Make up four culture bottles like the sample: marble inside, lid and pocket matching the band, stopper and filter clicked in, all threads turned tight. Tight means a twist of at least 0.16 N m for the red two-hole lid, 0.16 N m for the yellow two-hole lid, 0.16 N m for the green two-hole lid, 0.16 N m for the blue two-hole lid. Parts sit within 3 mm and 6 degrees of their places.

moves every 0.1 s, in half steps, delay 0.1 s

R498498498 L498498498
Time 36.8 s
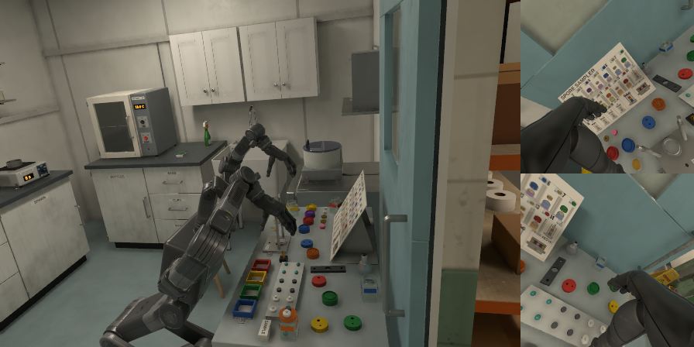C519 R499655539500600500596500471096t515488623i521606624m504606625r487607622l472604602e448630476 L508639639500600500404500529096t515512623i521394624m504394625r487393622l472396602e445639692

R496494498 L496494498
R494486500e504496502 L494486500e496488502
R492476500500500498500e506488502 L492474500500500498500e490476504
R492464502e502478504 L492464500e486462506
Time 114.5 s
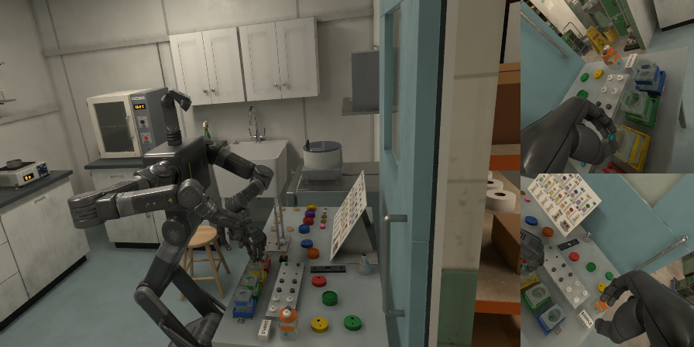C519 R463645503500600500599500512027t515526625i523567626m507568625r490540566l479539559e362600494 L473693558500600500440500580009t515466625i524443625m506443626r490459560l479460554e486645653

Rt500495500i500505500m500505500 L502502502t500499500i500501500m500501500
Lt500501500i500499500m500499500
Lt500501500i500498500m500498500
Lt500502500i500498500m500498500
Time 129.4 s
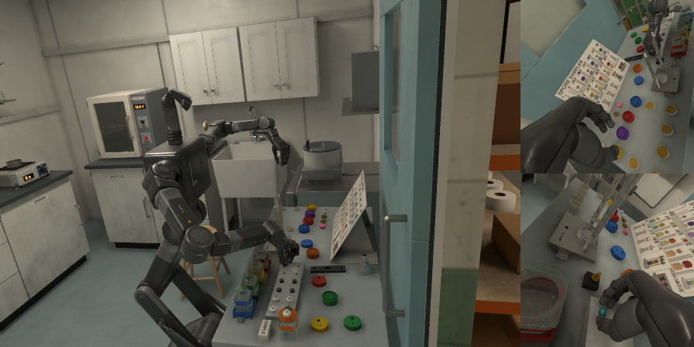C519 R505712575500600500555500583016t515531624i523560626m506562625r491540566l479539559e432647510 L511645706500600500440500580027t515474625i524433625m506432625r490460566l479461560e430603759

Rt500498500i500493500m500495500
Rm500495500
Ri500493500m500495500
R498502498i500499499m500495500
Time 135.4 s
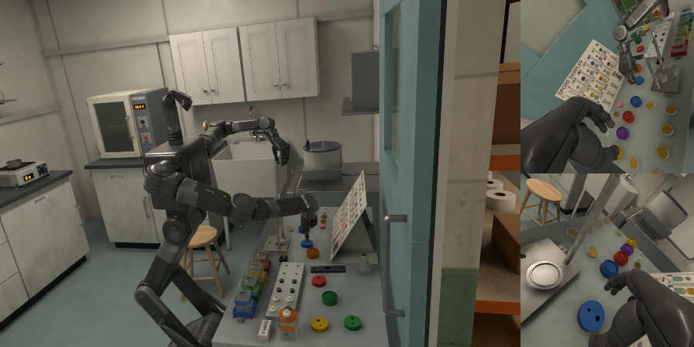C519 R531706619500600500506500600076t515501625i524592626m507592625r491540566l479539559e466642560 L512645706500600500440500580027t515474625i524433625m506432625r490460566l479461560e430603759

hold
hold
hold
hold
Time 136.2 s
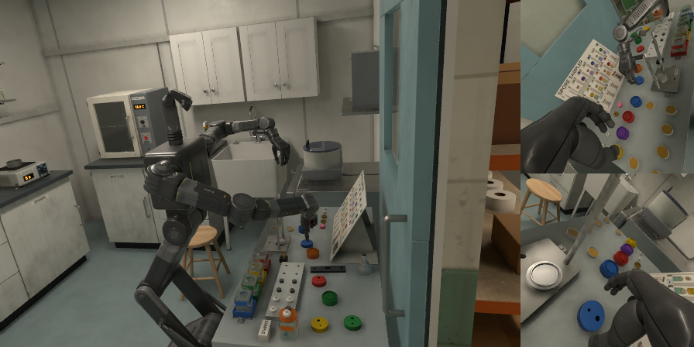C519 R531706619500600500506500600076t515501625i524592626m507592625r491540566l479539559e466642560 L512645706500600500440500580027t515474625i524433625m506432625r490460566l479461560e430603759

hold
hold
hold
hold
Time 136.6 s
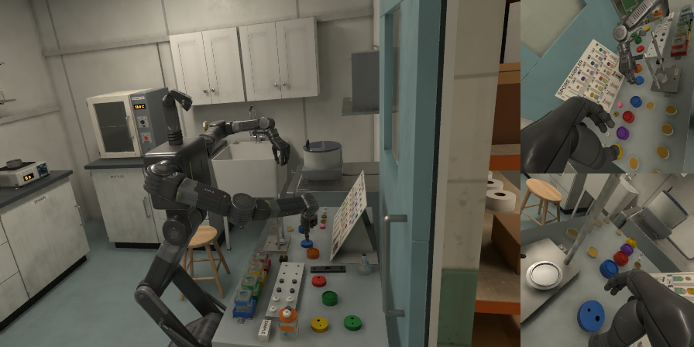C519 R531706619500600500506500600076t515501625i524592626m507592625r491540566l479539559e466642560 L512645706500600500440500580027t515474625i524433625m506432625r490460566l479461560e430603759

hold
R496514500i500499500m500499500
R496530500t500504500i500496500m500495500e502500518
R494542500
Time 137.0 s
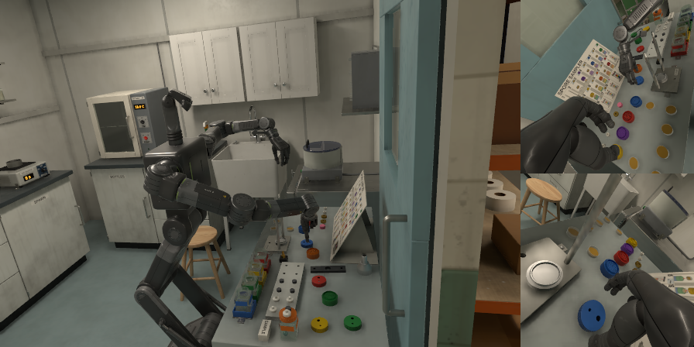C519 R531708619500600500506500600075t515501625i524592626m507592625r491540566l479539559e466642560 L512645706500600500440500580027t515474625i524433625m506432625r490460566l479461560e430603759

R498538498500500500500i500496500m500495500
R496534500t500504500i500496500m500495500
R498522500t500504500i500496500m500495500
R498510498i500495500m500495500
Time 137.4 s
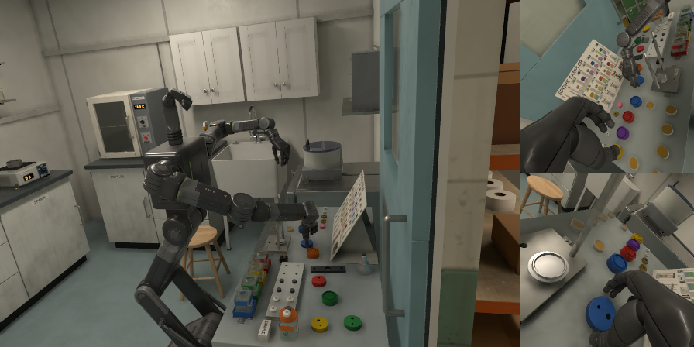C519 R531715619500600500506500600065t515506625i524587626m506585625r491540566l479539559e466644565 L512645706500600500440500580027t515474625i524433625m506432625r490460566l479461560e430603759

R498502498t500504500i500495500m500495500
Rt500504500i500495500m500495500
Rt500504500i500495500m500495500
Rt500504500i500495500m500495500
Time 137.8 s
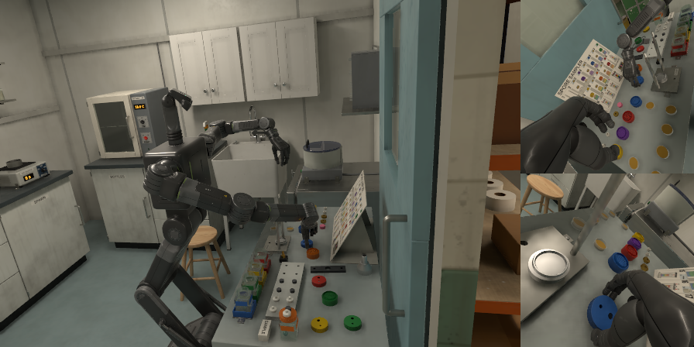C519 R531716619500600500506500600054t515511625i524581626m506579626r491540566l479539559e465644567 L512645706500600500440500580027t515474625i524433625m506432625r490460566l479461560e430603759

Rt500504500i500495500m500495500
Rt500499500i500495500m500500499
Ri500495500
Rt500505499i500498499m500497499
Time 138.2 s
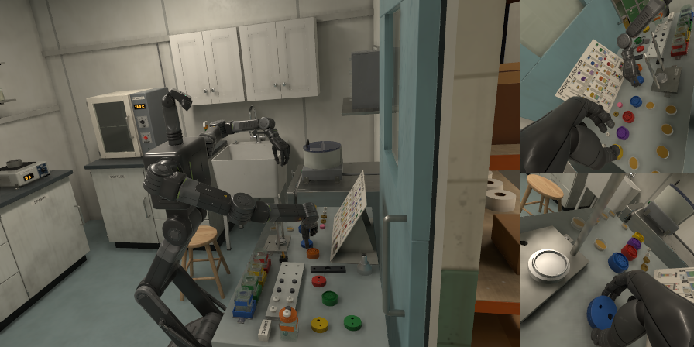C519 R531716619500600500506500600051t515510625i524576626m506577625r491540566l479539559e465644567 L512645706500600500440500580027t515474625i524433625m506432625r490460566l479461560e430603759

R498496498t501513499i499497499m500494499r500501498l500501498
R498492498t501515499i499497499m500493499r500500497l501500497
R498480498t501512499m500494499
R498464498i499495499r499500497l501500498
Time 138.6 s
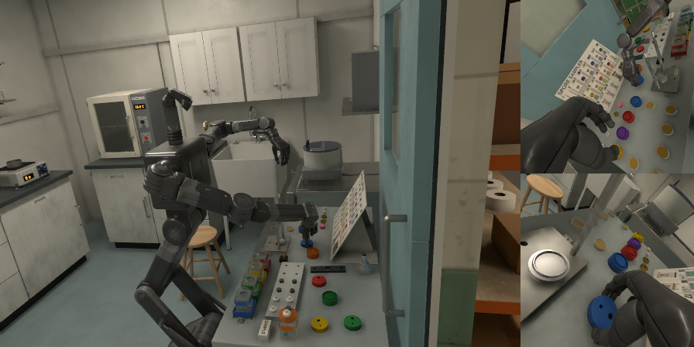C519 R531716619500600500506500600049t515513624i524576625m506576625r491540564l479539557e465644566 L512645706500600500440500580027t515474625i524433625m506432625r490460566l479461560e430603759

R492438490500494500500t500510499r499500497l500500498
R481410474500486500500l500500498
R463402443500472500500i500495500r500500497l500500498e500462410
R442420413500456500500t500510499l500501498e490466402
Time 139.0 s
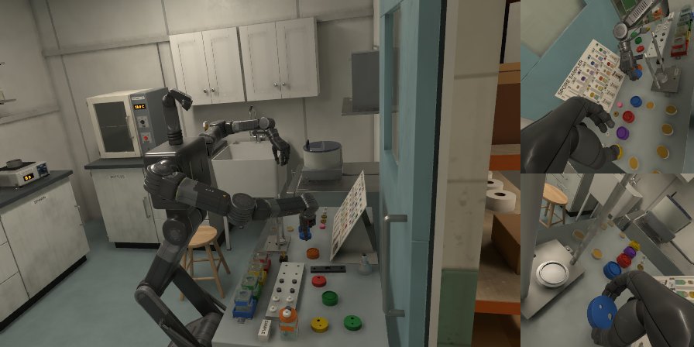C519 R529702616500600500500500600049t515512624i523576625m506576625r490540561l479539555e466641557 L512645706500600500440500580027t515474625i524433625m506432625r490460566l479461560e430603759

R426448390500444502500r500501497l500501498e480478408
R420472380500438502500e474488417
R419486376502434502500t500509499r500501498l500501498e470492425
R417492376502432502500e465492429
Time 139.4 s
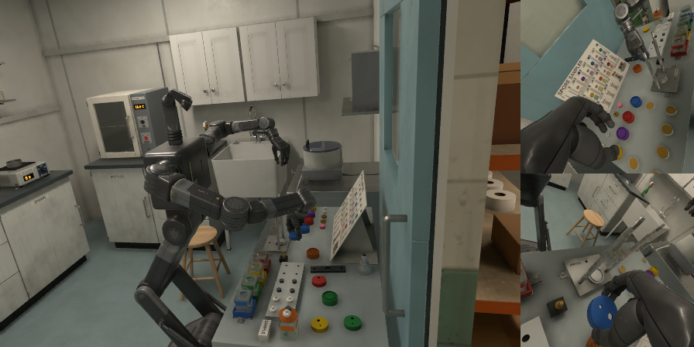C519 R515693595501600499463501593049t515512624i524575626m506576625r490540558l478540553e462636538 L512645706500600500440500580027t515474625i524433625m506432625r490460566l479461560e430603759

R416492378500434502500e463490433
R417492376500434502500i499496499r500502499l500501499e459488433
R419492376500434502500e457484435
R417494374500434502500e453482435
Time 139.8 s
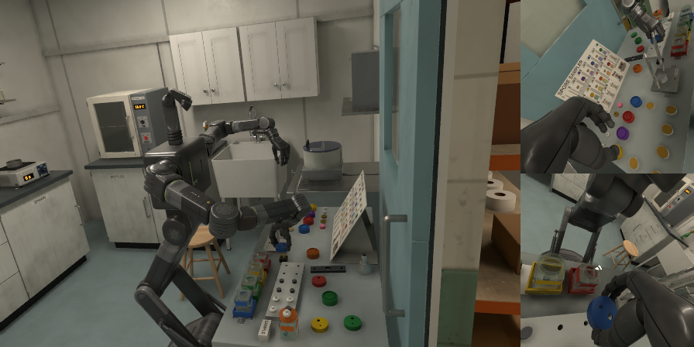C519 R499692571501600500426501568049t515512624i524575625m506576625r490542556l478542551e454634523 L512645706500600500440500580027t515474625i524433625m506432625r490460566l479461560e430603759

R417492376500434502500e449478437
R417492376500434502500e447464437
R417492376500434502500e445446437
R419492376500434502500e439444439
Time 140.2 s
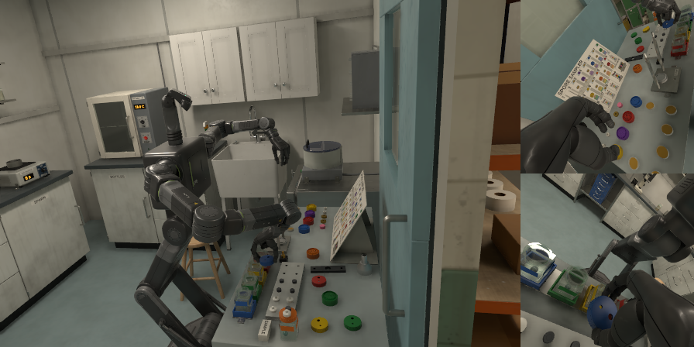C519 R483690546501600500404501529049t515512624i524575625m506576625r490542556l478542551e444629510 L512645706500600500440500580027t515474625i524433625m506432625r490460566l479461560e430603759

R419492376500436502500e437444445
R420494378498436502500e427452449
R432500399500446502500t501510500e431464459
R450510425500460502500e447486473
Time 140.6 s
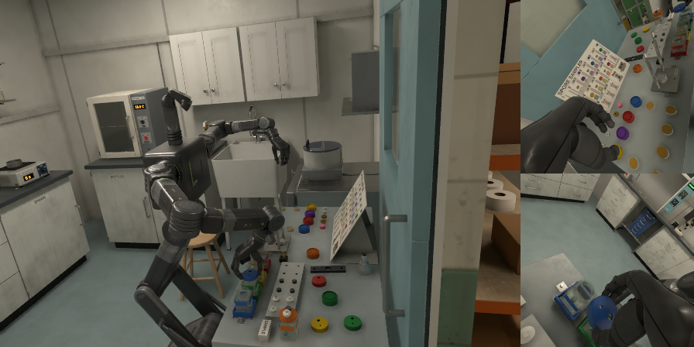C519 R468689523501600500401501486049t515512624i524575625m506576625r490542556l478542551e430618498 L511645706500600500440500580027t515474625i524433625m506432625r490460566l479461560e430603759

R471514455500476502500
hold
hold
R500500500
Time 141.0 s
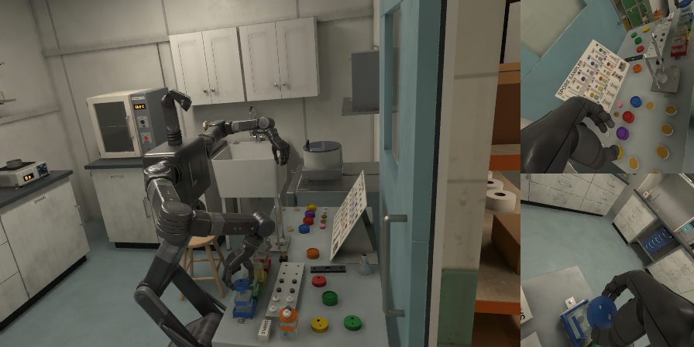C519 R462691515500600500404500471049t515512625i524575625m506576625r490542556l478542551e423616494 L511645706500600500440500580027t515474625i524433625m506432625r490460566l479461560e430603759

hold
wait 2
R500506498t501518497i499493499m500491497r499500501l501499501
R500512498t502529494i499487498m499486496
R498518498t502533492i499485497m499484495
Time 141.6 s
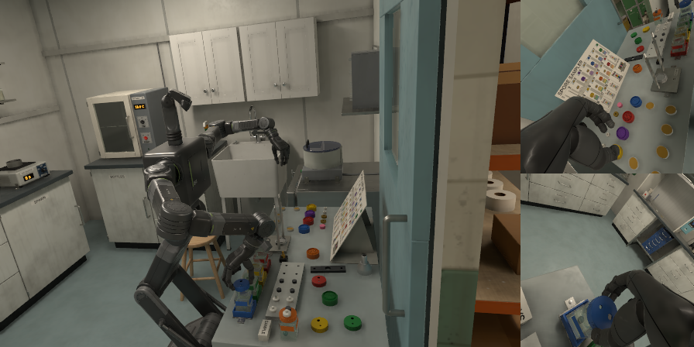C519 R462691515500600500404500472048t515512625i524575625m506576625r490542556l478542551e423616494 L511645706500600500440500580027t515474625i524433625m506432625r490460566l479461560e430603759

R498518498t502533492i498484497m499482495r500501499
R500518498i498483496l500501499
R500514500
R500510500
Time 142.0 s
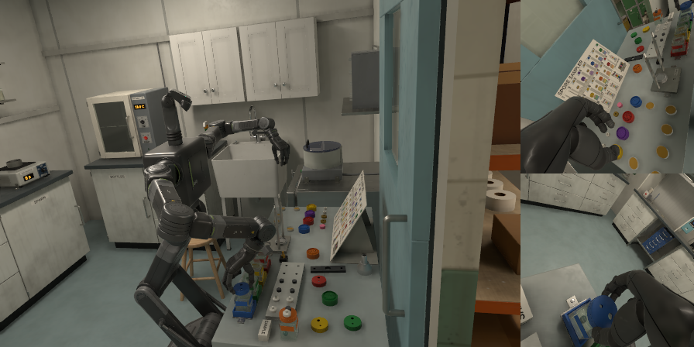C519 R462695515500600500404500472047t515514624i524575625m505575625r490543556l478541551e423618495 L511645706500600500440500580027t515474625i524433625m506432625r490460566l479461560e430603759

hold
R500502498
hold
hold
R498502500500528500500
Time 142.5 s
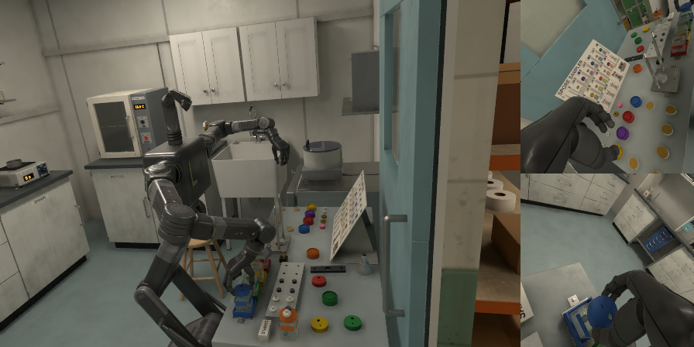C519 R462696515500600500404500472047t515513624i524575625m505575625r490543556l478542551e424618495 L511645706500600500440500580027t515474625i524433625m506432625r490460566l479461560e430603759

R498502500500560500500
R498502500500590500500
R498502502500608498500e472502489
R500502502500620498500
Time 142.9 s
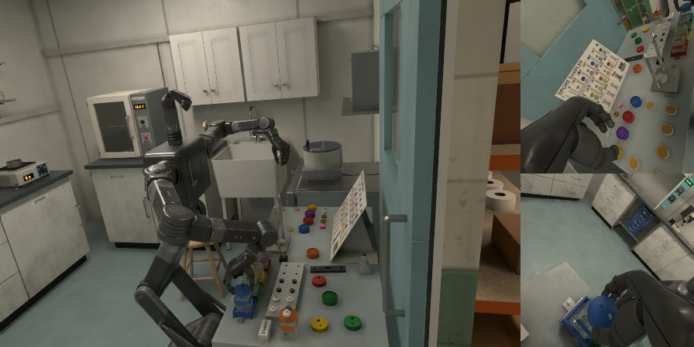C519 R462696515500600500400500505047t515513624i524575625m505575625r490543556l478542551e422620494 L511645706500600500440500580027t515474625i524433625m506432625r490460566l479461560e430603759

R500502502500622500500
R502502502500624500500
R502502502500624500500
R502502502500624498500t501533492i498484497m501483494e412484482
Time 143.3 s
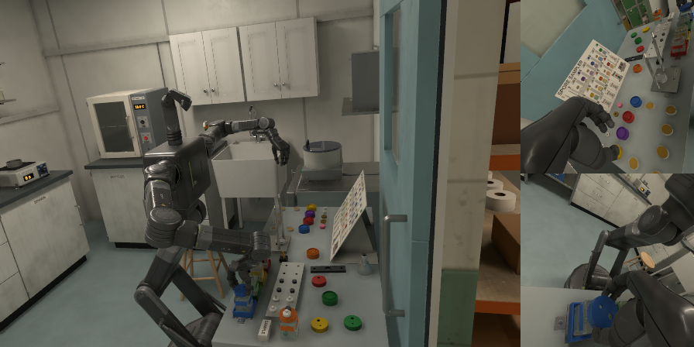C519 R462696516500600500435500576047t515513624i524574625m505575625r490543556l478542551e412620491 L511645706500600500440500580027t515474625i524433625m506432625r490460566l479461560e430603759

R502502500500624498500
R504504500500624498500
R504504498500620500500
R504502498500612500500
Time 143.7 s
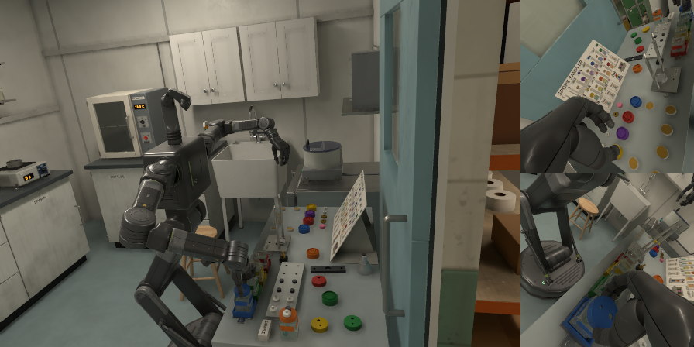C519 R463697516500600500514500599047t514513624i524574625m507575625r490543556l478542551e394616488 L511645706500600500440500580027t515474625i524433625m506432625r490460566l479461560e430602759

R502502496500602500500
R502504496500590498500
R502502498500574498500t504534492i498486497
R502502498500562500500
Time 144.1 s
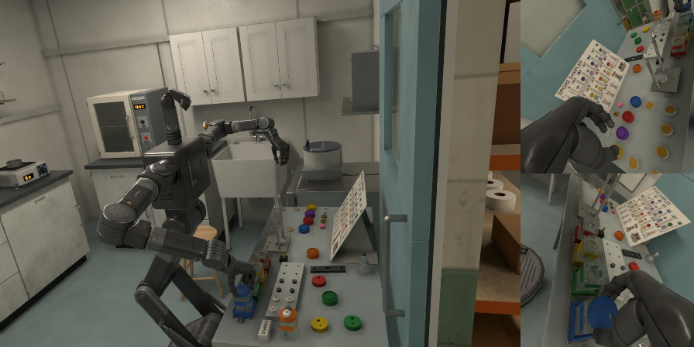C519 R463697516500600500575500566047t513513624i524574625m507575625r490543556l478542551e381611489 L511645706500600500440500580027t515474625i524433625m506432625r490460566l479461560e430602759

R502504498500556502500
R500502498500554500500t505534493i497485497
R500502498500552500500
R500504498500554500500
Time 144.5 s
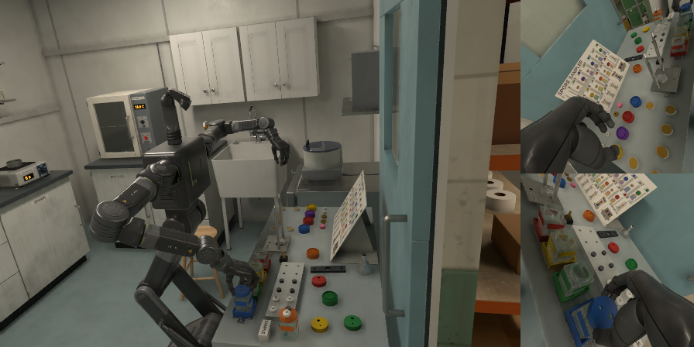C519 R464697516500600500595500532047t513513624i525574625m507575625r490543556l478542551e377610489 L511645706500600500440500580027t515474625i524433625m506432625r490460566l479461560e430602759

R500504498500558502500
R500502498500562502500t506534492
R500504498500568502500
R500504498498584500500
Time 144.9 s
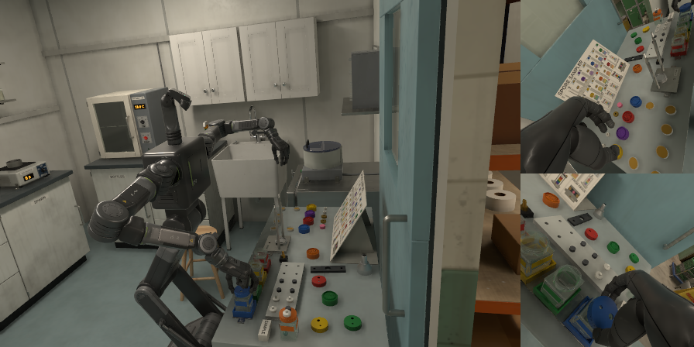C519 R464697515500600500600500494047t514513624i524574625m507575625r490543556l478542551e377610489 L511645706500600500440500580027t515474625i524433625m506432625r490460566l479461560e430602759

R500502498498602500500
R500502498500614500500e582538494
R500504498500620502500
R498502498500620502500
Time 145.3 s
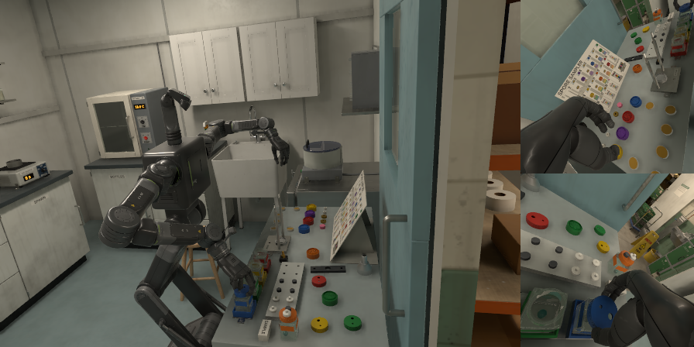C519 R464697515501600500576500435047t515513624i524574625m507575625r490543556l478542551e386615488 L511645706500600500440500580027t515474625i524433625m506432625r490460566l479461560e430603759

R498502498500624502500e610544514
R498502498500624502500
R498502500498620504500
R496502500500606504500
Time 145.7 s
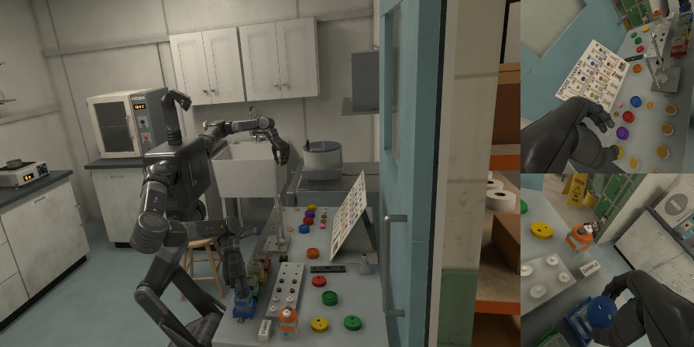C519 R463697514501600500503500400047t516513624i524574625m507575625r490543556l478542551e406623490 L511645706500600500440500580027t515474625i524433625m506432625r490460566l479461560e430603759

R498502500500586502500e546518517
R498502500500554502500
hold
hold
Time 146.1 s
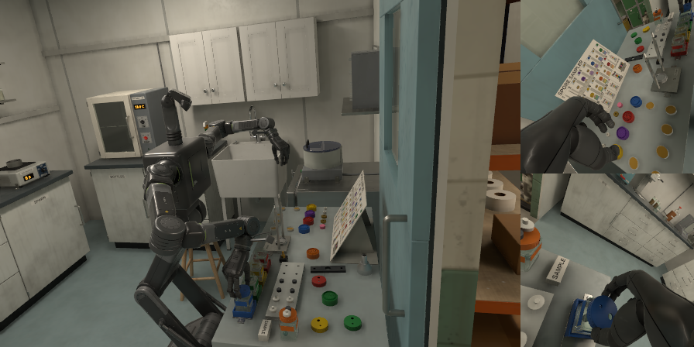C519 R463697514500600499447500415047t516513624i524574625m507575625r490543556l478542551e416628494 L511645706500600500440500580027t515474625i524433625m506432625r490460566l479461560e430603759

Rt502534492m499483495
hold
Rt501519497i499491498m500490497
R500502500502498500500t500502500i500499500m501499500
R500502500502496500500t500499500i500501500m501501500
Rt500499500i500502500m500501500
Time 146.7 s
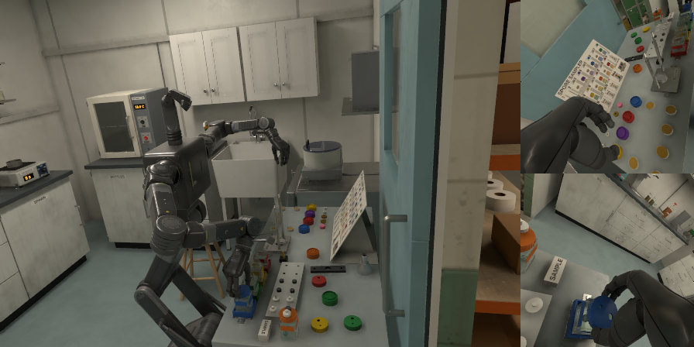C519 R463697514500600499445500416048t516512624i524575625m506575625r490543556l478542551e416628494 L511645706500600500440500580027t515474625i524433625m506432625r490460566l479461560e430603759

Rt500499500i500502500m500502500
R500502498500498502500t500498500i500502500m500502500
R500500500500486500500t500494500i500509500m500508500r500499502l500499501
R502498500500464500500i500509500m500509500r500500504l501498505
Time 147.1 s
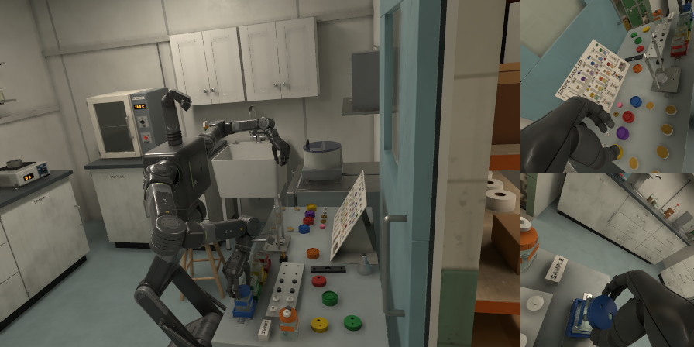C519 R463697515500600500447500415053t516510624i524577626m507578625r490543556l478542551e416628494 L511645706500600500440500580027t515474625i524433625m506432625r490460566l479461560e430603759

R502498502500434500500t499498500r500499504l500498504
R502498500500406500500r500497505l501498504
R502498500500388500500t499502500r500497504l500499504
R500498498500380500500r500498504l501499504
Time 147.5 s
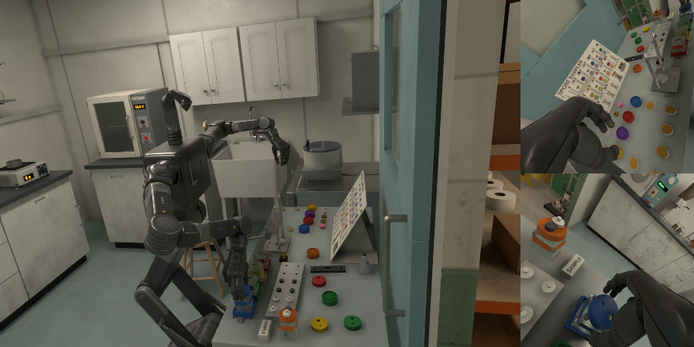C519 R463697515500600500485500401065t515506624i524586626m507586625r490542561l478540555e411626492 L511645706500600500440500580027t515474625i524433625m506432625r490460566l479461560e430603759

R500500500502378500500r500500502l500500503
R500500500502378500500r500500502
R500498500500382500500
R500498500500388500500r500500502
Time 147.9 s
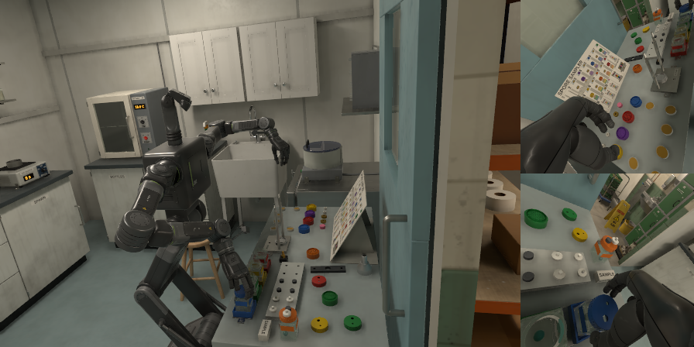C519 R463697515499600500563501422064t515507624i524586626m507586625r490540565l478539559e392618488 L511645706500600500440500580027t515474625i524433625m506432625r490460566l479461560e430603759

R500500500502396500500
R502500500502416498500
R502498498502434498500l501500500
R502498498502444500500
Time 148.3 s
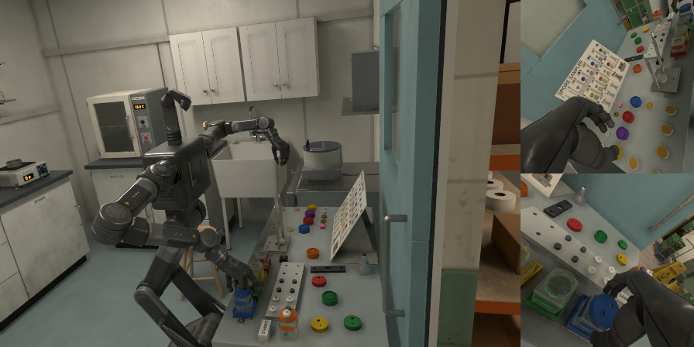C519 R463697515499600499598501482064t515507624i524586626m507586625r490540566l478539559e378611489 L511645706500600500440500580027t515474625i524433625m506432625r490460566l479461560e430603759

R502500498502446500500
R502500498502446500500
R502498498500448500500
R502498498500448500500
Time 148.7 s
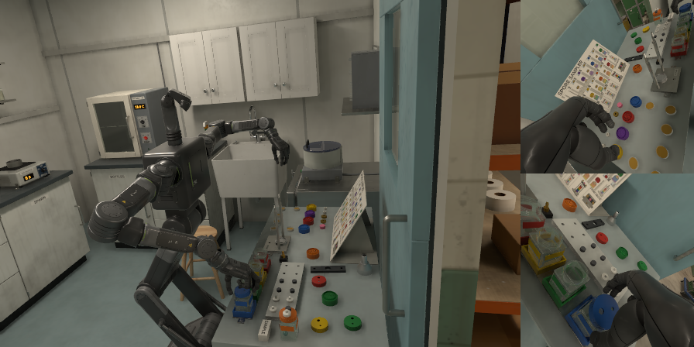C519 R463697515499600500598501519064t515507624i524586626m507586625r490540566l479539559e376610489 L511645706500600500440500580027t515474625i524433625m506432625r490460566l479461560e430603759

R502500500500448500500
R502500500500446500500
R502500502500436500500
R500498502502426500500
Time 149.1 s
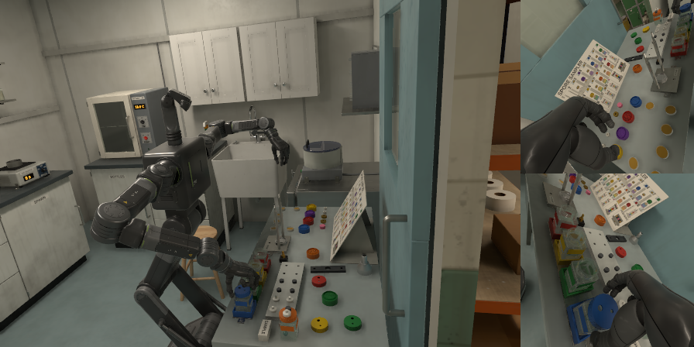C519 R463697515499600499585501552064t515507624i524586626m507586625r490540566l479539559e378611489 L511645706500600500440500580027t515474625i524433625m506432625r490460566l479461560e430603759

R502498502502416500500e550514493
R502498500502400500500
R502498500500386500500
R500502500500380500500
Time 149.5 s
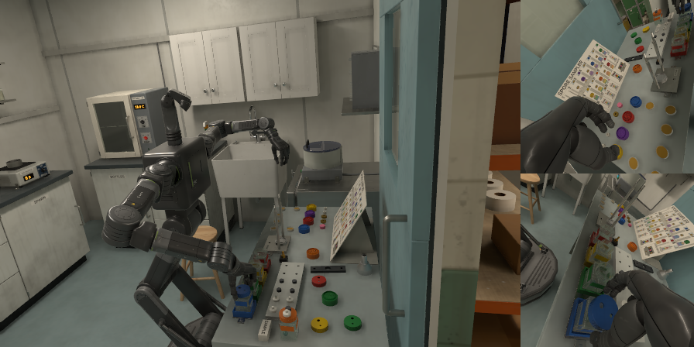C519 R463697515500600499544501590064t515507624i524586626m507586625r490540566l479539559e388614488 L511645706500600500440500580027t515474625i524433625m506432625r490460566l479461560e430603759

R500500500500384500500e594524510
R500500498500398502500
R500500498500420502500
R498502498500454502500
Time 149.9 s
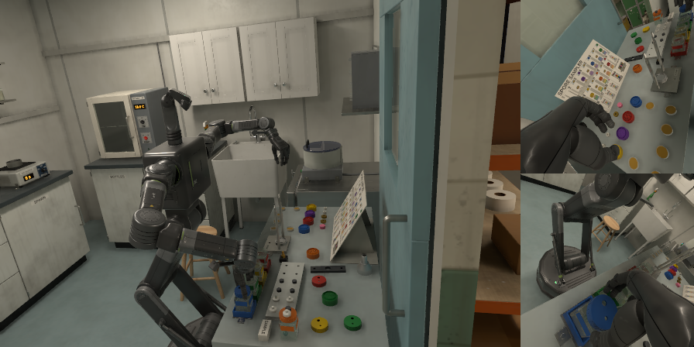C519 R463697515500600500468500595064t515507624i524586626m507586625r490540566l479539559e405619490 L511645705500600500440500580027t515474625i524433625m506432625r490460566l479461560e430602759

hold
R498500500498498500500
hold
hold
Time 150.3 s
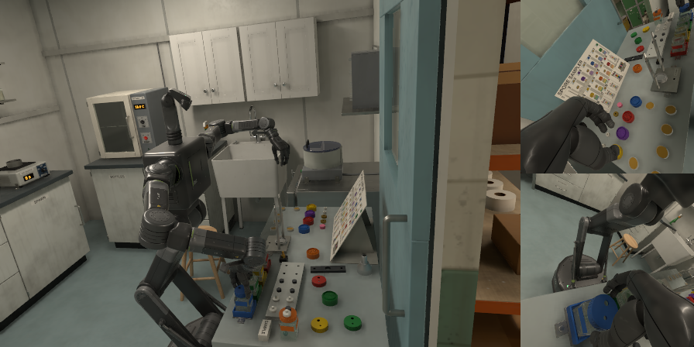C519 R463697515500600500449500586064t515507624i524586626m507586625r490540566l479539559e410620491 L511645706500600500440500580027t515474625i524433625m506432625r490460566l479461560e430602759

hold
hold
hold
R500500500
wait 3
R500498500500502500500t500505500i500496500m500495501
R500498498502504500500
R500498498i500495500m500495500
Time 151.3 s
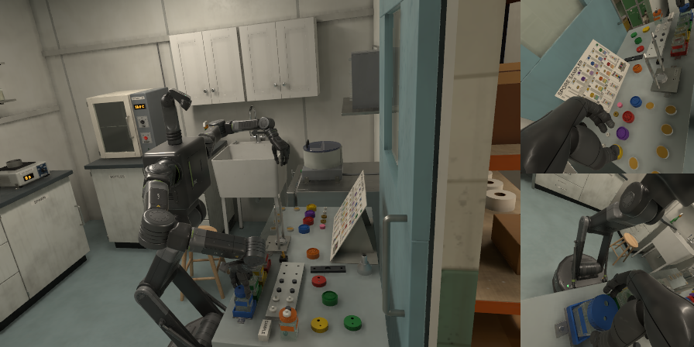C519 R463697516500600500450500587063t515508624i524586626m507586625r490540566l479539559e409620491 L511645706500600500440500580027t515474625i524433625m506432625r490460566l479461560e430602759

Rt500504500i500495500m500495500
R500498500t500504500i500495500m500495500
Rt500504500i500495500m500495500
Rt500498500i500498500m500495500
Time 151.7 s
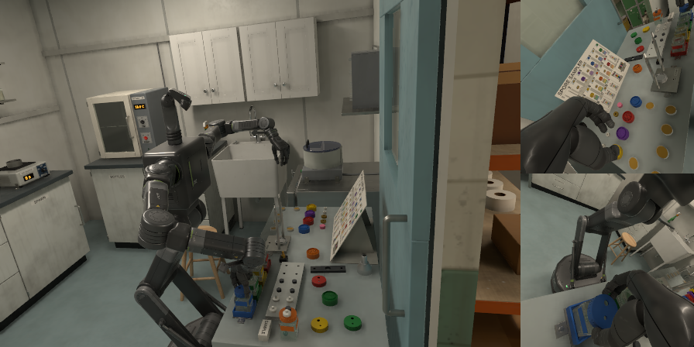C519 R463697515500600501451499587052t515513625i524579626m506579626r490540566l479539559e409620491 L511645706500600500440500580027t515474625i524433625m506432625r490460566l479461560e430602759

R500498500500506500500t501511499i499495500m500495499r500501499
R500498500500528500500t502524496i499490498m500490497r500500497l500500498
R500500500500554500500t503535492i498485497m499487495e462488491
R500500500500584500500t502532492m499486495r500500497l501500497
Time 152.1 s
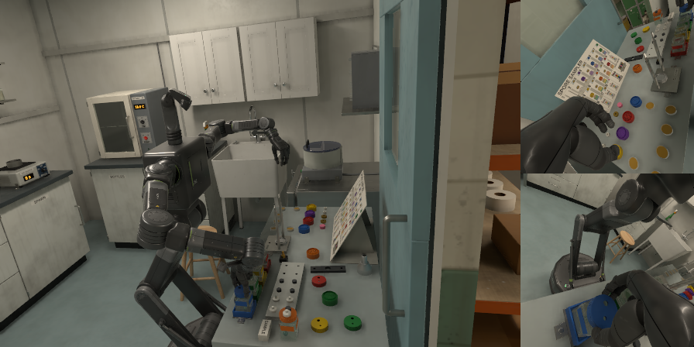C519 R463697516500600500457500590049t515514624i524577626m507577626r490540565l479539559e408620490 L511645706500600500440500580027t515474625i524433625m506432625r490460566l479461560e430602759

R500500500500604500500t503533492i498483497m499484496r500500497
R500498500500614500500m500484496r500500497l501501498
R500498500500614500500r500500497l500500498
R502500500500606498500
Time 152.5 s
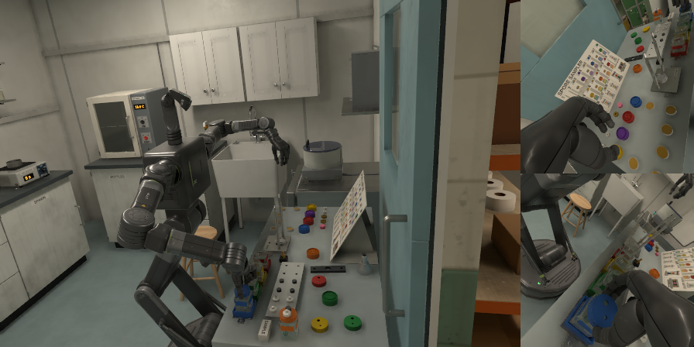C519 R463697515499600500521500598047t514515624i524577625m506576625r490540562l479539556e393616488 L511645705500600500440500580027t515474625i524433625m506432625r490460566l479461560e430603759

R500500498500596498500r500500497l500500498
R500500500500584500500
R500500500500570500500
R502500500500558500500r500501498l500501498
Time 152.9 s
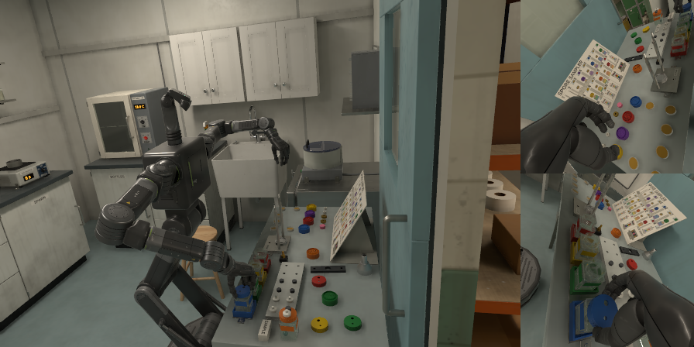C519 R463697515500600500578500563047t514515624i524577625m506576625r490540559l479540553e380611489 L511645706500600500440500580027t515474625i524433625m506432625r490460566l479461560e430603759

R500500500500552500500
R500500500500552502500
R500500500500552502500
R502500500500554502500r499502499l500501499
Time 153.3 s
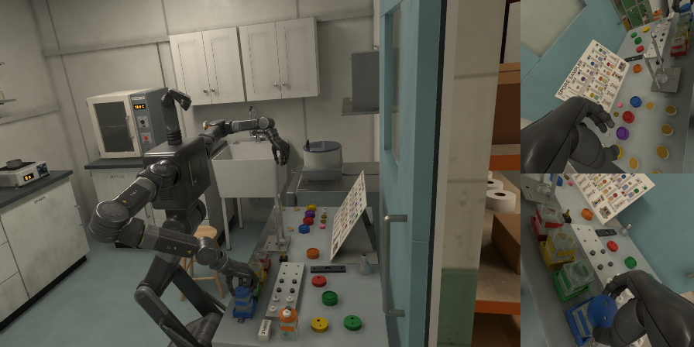C519 R463697515500600500595500530047t514515624i524577625m506576625r490540557l478541552e376610489 L511645706500600500440500580027t515474625i524433625m506432625r490460566l479461560e430603759

R502500498500558500500
R502500498500560500500
R500500498500570500500
R502500498500586500500
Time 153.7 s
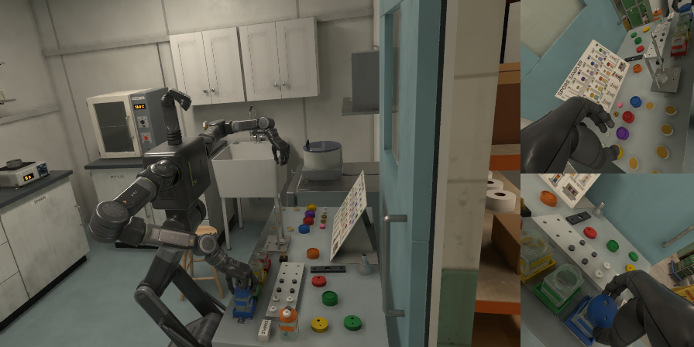C519 R463697515500600501600500492047t514515624i524577625m506576625r490542556l478542551e377610489 L511645706500600500440500580027t515474625i524433625m506432625r490460566l479461560e430603759

R502500498500602500500e562532493
R502500498500612502500
R502500498500616502500t505533491r500501500
R502500500500618502500e614542508
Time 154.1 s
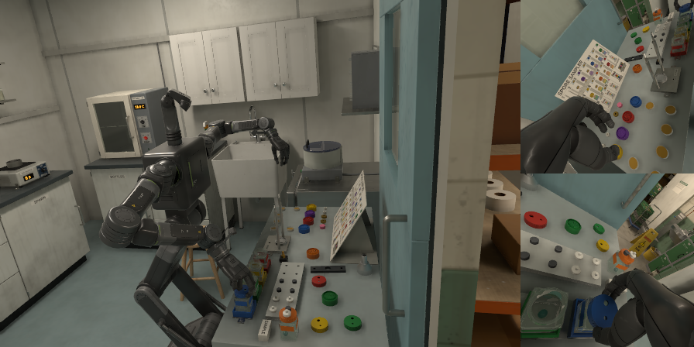C519 R463698515501600501575500433047t514515624i524577625m506576625r490542556l478542551e387615488 L511645706500600500440500580027t515474625i524433625m506432625r490460566l479461560e430603759

R500500500498616502500
R500498500500608504500
R500500500500596504500
R500500500500578504500
